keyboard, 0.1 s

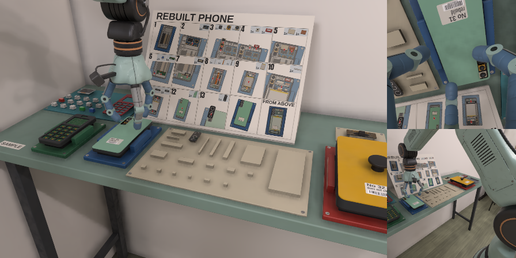R -150 333 673, -5 100 -3, -41 1 91, 59, tips 0 -38 146, 32 18 146, -32 19 146. Camera 397, -1 48 88, 100 2 0

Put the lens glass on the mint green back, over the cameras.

> d13 k1 q4 l1 x7
